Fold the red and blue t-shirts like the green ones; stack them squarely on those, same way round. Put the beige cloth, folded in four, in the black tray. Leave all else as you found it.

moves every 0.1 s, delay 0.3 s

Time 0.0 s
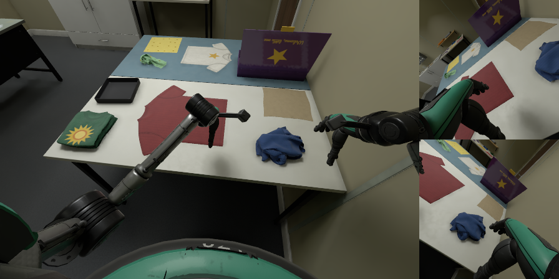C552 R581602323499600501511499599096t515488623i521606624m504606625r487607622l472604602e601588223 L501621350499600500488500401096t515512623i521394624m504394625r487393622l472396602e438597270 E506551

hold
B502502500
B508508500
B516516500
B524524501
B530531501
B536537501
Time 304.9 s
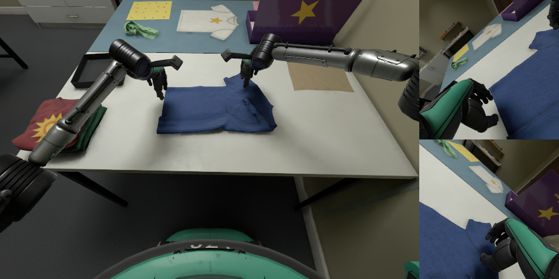C558 R532612386500600507500493600032t515524624i521570625m504570625r487571621l472572609e581539294 L457608366500600500499500400032t515477625i521430625m504430626r488430622l472428609e411578272 E500551

B533500500
B534500500
B531500500
B526500500
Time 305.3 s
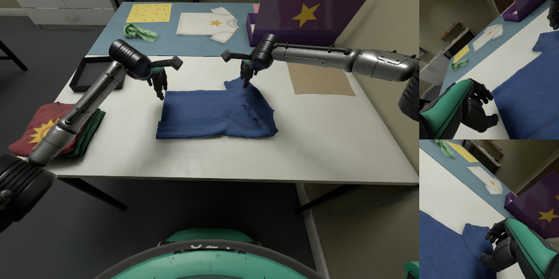C558 R532612386500600507500493600032t515524624i521570625m504570625r487571621l472572609e581539296 L457608366500600500499500400032t515477625i521430625m504430626r488430622l472428609e411578274 E500551

B519500500
L500498498 B511500500
hold
hold
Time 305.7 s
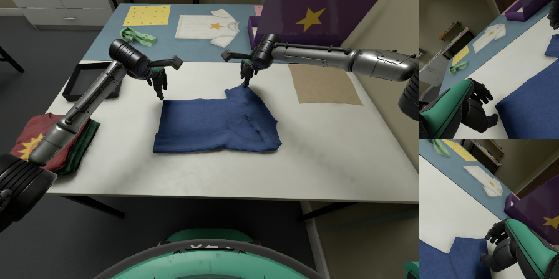C558 R532612386500600507500493600032t515524624i521570625m504570625r487571621l472572609e581539293 L457609365500600499499499400032t515477625i521430625m504430626r488430622l472428609e411578271 E500551

hold
hold
hold
hold
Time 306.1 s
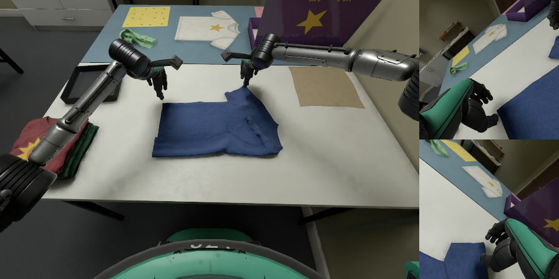C558 R532612386500600507500493600032t515524624i521570625m504570625r487571621l472572609e581539294 L457608366500600500499500400032t515477625i521430625m504430626r488430622l472428609e411578272 E500551

hold
hold
R500500500 L500501499
R501502501499500500500 L501504498
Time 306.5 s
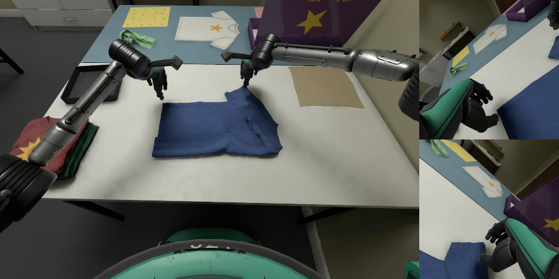C558 R532612386500600507500493600032t515524624i521570625m504570625r487571621l472572609e581539293 L457608365500600500499500400032t515477625i521430625m504430626r488430622l472428609e411578271 E500551

R501503502 L501507498501500500500
R502503502499500500500 L501508497
R502503502499500500500 L501509497501500500500
R502504502499500500500 L501509496501500500500
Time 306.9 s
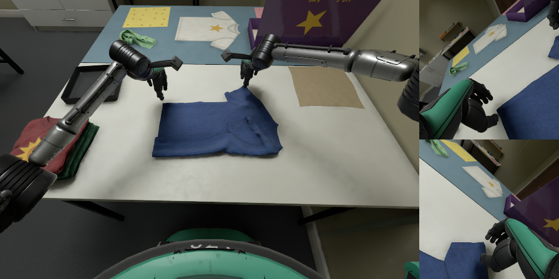C558 R532613387500600507500493600032t515524624i521570625m504570625r487571621l472572609e581539294 L458609365500600500499500400032t515477625i521430625m504430626r488430622l472428609e411578271 E500551

R502504502499500500500 L501509497501500500500
R502504502498500500500 L501508497501500500500
L501507498501500500500
R501502501 L501506498501500500500
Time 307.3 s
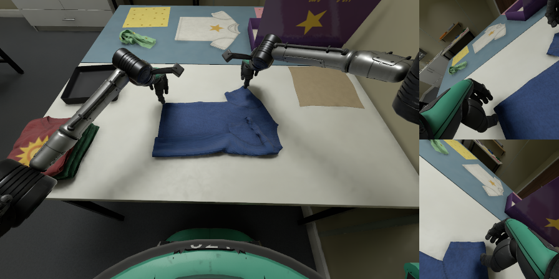C558 R532614387500600505500495600032t515524624i521570625m504570625r487571621l472572609e580540294 L458613364500600501500501400032t515477625i521430625m504430626r488430622l472428609e410580269 E500551

hold
L500501499
hold
hold
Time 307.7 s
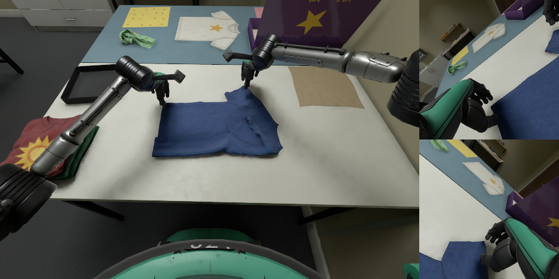C558 R533615388500600503500497600032t515524624i521570625m504570625r487571621l472572609e579541294 L458616363500600503499503400032t515477625i521430625m504430626r488430622l472428609e410581268 E500551

R500502500 L500502500
R500505500 L500505500
R500508500 L500508500
R500509499 L500510500
R500510499 L500511500
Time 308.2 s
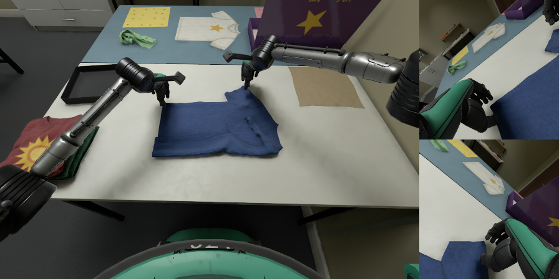C558 R533616388500600503500497600032t515524624i521570625m504570625r487571621l472572609e579541294 L458616363500600503500503400032t515477625i521430625m504430626r488430622l472428609e410581268 E500551

R500511499 L500511500
R500511500 L500511501
R500510500 L500511501
R499508500 L500509500
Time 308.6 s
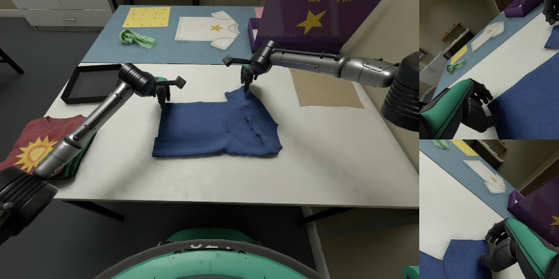C558 R533619388500600503500497600032t515524624i521570625m504570625r487571621l472572609e578543294 L458620363500600503499503400032t515477625i521430625m504430626r488430622l472428609e411582267 E500551

R499506499 L500507500
R500504499 L500504500
hold
R500502500
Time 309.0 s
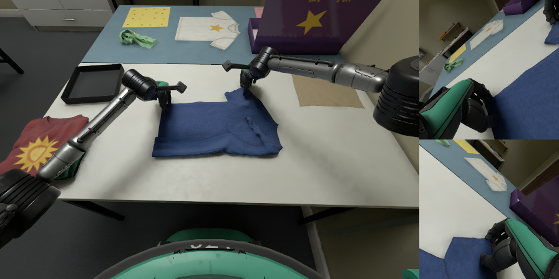C558 R533624388500600503500497600032t515524624i521570625m504570625r487571621l472572609e576546294 L458625364500600503499503400032t515477625i521430625m504430626r488430622l472428609e411583266 E500551

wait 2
R500502499t501504500i500495500m500496500r500495500l500495500 L500502499t500495500i500505500m500506500r500505500l500505500
R500502498 L500502498
R500502497t501504500i500495500m500496500r500495500l500495500 L500501497t500495500i500505500m500506499r500505500l500505500
R500502497t500504500i500495500m500496500r500495500l500495500 Lt500495500i500505500m500506499r500505500l500505500
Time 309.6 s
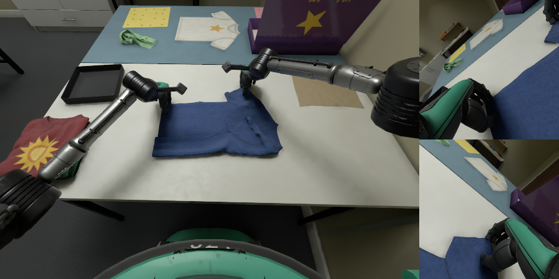C558 R533624388500600503500497600031t515524624i521570625m504570625r487571621l472572609e576546295 L458625364500600503499503400031t515476624i521430625m504430626r488430622l472428609e412583266 E500551

R500502497i500495500m500496500r500495500l500495500 L499502498t500495500i500505500m500506500r500505500l500505500
Rt500503500i500495500m500496500r500495500l501495500 L499501497i500505500r500505500l500505500
R501502497t501503500i500495500m500495500r500495500l501495500 L499501497t500495500i500506500m500505500r500505500l501505500
R501502497t501503500i500495500r500495500l500495500 L500501497t500495500i500506500m500506500r500505500l501505500
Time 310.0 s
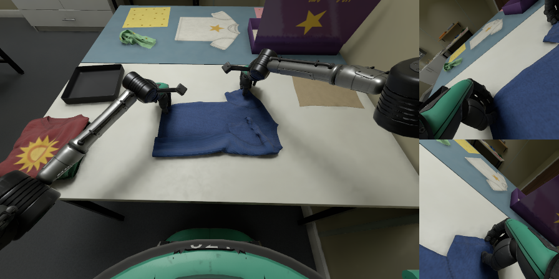C558 R533624387500600503500497600021t515529624i521564625m504565625r487564622l472566609e577546294 L458625363500600503499503400020t515471624i521436625m504437625r488436622l472434609e411583266 E500551

R501502497t501503500i500495500m500495500r500495500l500495500 L500501497t500495500i500506500r500505500l500505500
R500502497t500503500i500494499m500495500r500495500l500495500 Lt500495500i500506500m500506500r500505500l500504500
Rt500503500i500494499m500495500r500495500l500495500 L500501499t500495500i500507500m500506500r500505500l500504500
Rt500503501i500495500m500495500r500495500l500495500 Lt500494499i500508498m500506499r500505500l500505500
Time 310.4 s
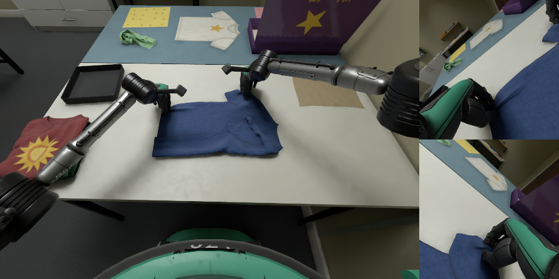C558 R533624386500600504500496600010t515533624i521558626m504559625r487557622l472559609e578546294 L458625362500600503499503400006t515465625i521443626m504445626r488443622l473441609e410584265 E500551

Rt500503500i500496500m500495500r500495500l500495500 Lt500493500m500506499r500505500l500505500
Rt500505500i500495499m500495500r500495500l500496500 Lt501491497i499506498m500504498r500505500l500505500
R501502500t500506500m500495500 Lt502478492i499512495m501507496
Rm500495500 Lt504466485i498518492m501510494
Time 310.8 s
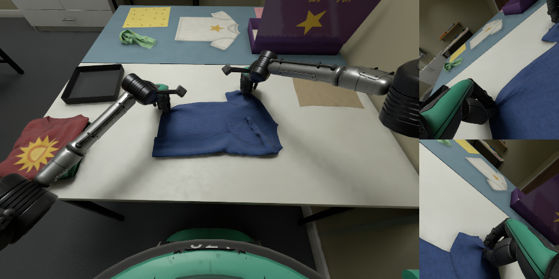C558 R533624385500600504500496600002t515536624i521552625m504554625r487552622l472553609e578546294 L458625361500600503499503400000t515464625i521448626m504449627r487448622l472446609e410584265 E500551

Rt501509497i499495498m500497498 Lt504463483i497520491m501511494
Rt502521491i498488495m501493496 L500502500t504464483
Rt504532485i497482492m501491495
Rt505534484i498481491m501490495
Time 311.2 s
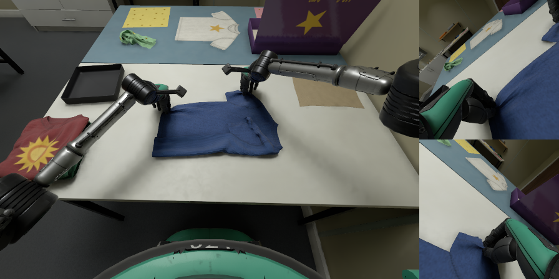C558 R533624385500600504500496600000t514537625i522551626m504550626r487547622l472549609e579546294 L458625361500600503499503400000t515463625i522450626m503450626r487453622l472451609e410584265 E500551

hold
hold
Rt505532484
R500500499 L500501500
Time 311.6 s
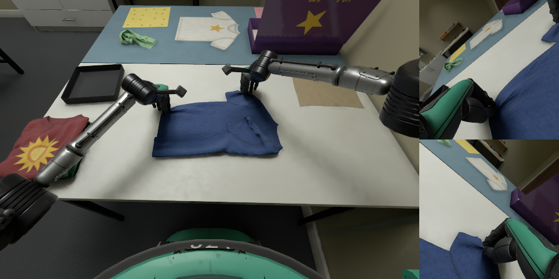C558 R533624385500600503500497600000t514540625i522550626m504549626r487547622l472549609e579546294 L458625361500600503499503400000t515462625i522449626m502452625r488453622l472451609e410584265 E500551

R500496498 L500499499501500500500
R500492496501500500500e507492499 L500497498502500500500
R500487494502500500500 L500495497503500500500
R501485492503500500500 L500493497503500500500
R500484490503500500500 L500492497504500500500
R500483489503500500500 L500492496504500500500
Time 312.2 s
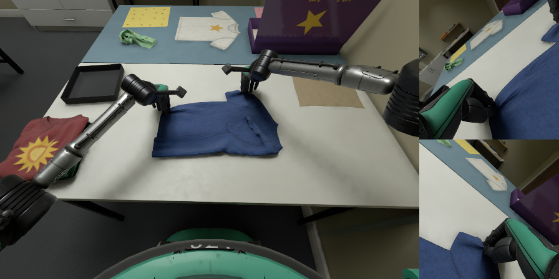C558 R533623384500600504500496600000t514540625i521550626m504549626r487547622l472549609e580544293 L458625360500600504499504400000t515462625i522449626m502452625r488453622l472451609e410584263 E500551

R500482488503500500500 L500493496504500500500
R500483487503500500500 L500493496504500500500
R500483486504500500500 L500493496504500500500
R500483485504500500500 L499494495504500500500
